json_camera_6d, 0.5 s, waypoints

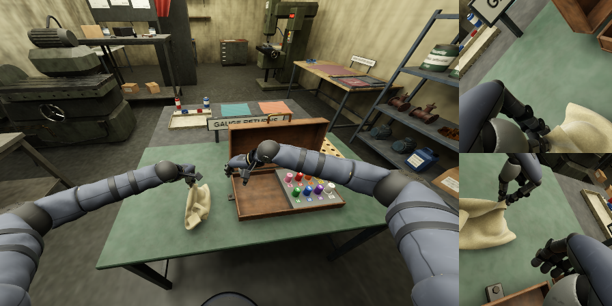R 30 107 643, 0 74 67, -80 -40 45, 62, tips 15 8 125, 21 85 125, 4 85 125, -13 85 121, -27 88 109. L -174 135 706, 0 73 68, -17 67 -72, 0, tips 14 -36 125, 23 -49 125, 6 -51 126, -10 -43 56, -22 -42 51. Base. Head 0 42. Camera 682, 0 -74 -67
{"right": {"position": [0.030, 0.107, 0.643], "rotation": [-0.605, 0.533, -0.592, -0.797, -0.403, 0.451], "gripper": 0.062, "thumb": [0.015, 0.008, 0.125], "index": [0.021, 0.085, 0.125], "middle": [0.004, 0.085, 0.125], "ring": [-0.013, 0.085, 0.121], "little": [-0.027, 0.088, 0.109]}, "left": {"position": [-0.174, 0.135, 0.706], "rotation": [0.985, 0.116, -0.131, -0.175, 0.672, -0.720], "gripper": 0.000, "thumb": [0.014, -0.036, 0.125], "index": [0.023, -0.049, 0.125], "middle": [0.006, -0.051, 0.126], "ring": [-0.010, -0.043, 0.056], "little": [-0.022, -0.042, 0.051]}, "base": [0.000, 0.000, 0.000], "head": [0.003, 0.733]}

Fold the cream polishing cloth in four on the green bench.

{"right": {"position": [0.029, 0.107, 0.642], "rotation": [-0.605, 0.534, -0.591, -0.797, -0.403, 0.450], "gripper": 0.061, "thumb": [0.015, 0.009, 0.125], "index": [0.021, 0.085, 0.125], "middle": [0.004, 0.085, 0.125], "ring": [-0.013, 0.086, 0.121], "little": [-0.027, 0.087, 0.109]}, "left": {"position": [-0.182, 0.054, 0.622], "rotation": [0.988, 0.110, -0.111, -0.155, 0.788, -0.596], "gripper": 0.000, "thumb": [0.016, -0.054, 0.119], "index": [0.021, -0.041, 0.123], "middle": [0.005, -0.044, 0.122], "ring": [-0.010, -0.043, 0.056], "little": [-0.021, -0.041, 0.051]}, "base": [0.000, 0.000, 0.000], "head": [0.005, 0.733]}
